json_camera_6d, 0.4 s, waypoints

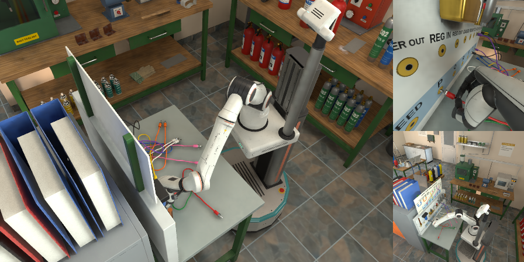R -180 342 1483, -33 80 50, -69 -57 45, 0, tips 24 55 154, 27 73 156, 9 64 89, -14 61 79, -31 59 72. Base. Camera 1409, 1 -64 -77
{"arm": {"position": [-0.180, 0.342, 1.483], "rotation": [-0.640, 0.196, -0.743, -0.693, -0.565, 0.447], "gripper": 0.000, "thumb": [0.024, 0.055, 0.154], "index": [0.027, 0.073, 0.156], "middle": [0.009, 0.064, 0.089], "ring": [-0.014, 0.061, 0.079], "little": [-0.031, 0.059, 0.072]}, "base": [0.000, 0.000, 0.000]}

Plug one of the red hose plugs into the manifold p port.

{"arm": {"position": [-0.174, 0.339, 1.489], "rotation": [-0.640, 0.196, -0.743, -0.693, -0.565, 0.447], "gripper": 0.000, "thumb": [0.026, 0.069, 0.147], "index": [0.030, 0.059, 0.148], "middle": [0.009, 0.064, 0.089], "ring": [-0.014, 0.062, 0.079], "little": [-0.030, 0.059, 0.072]}, "base": [0.000, 0.000, 0.000]}
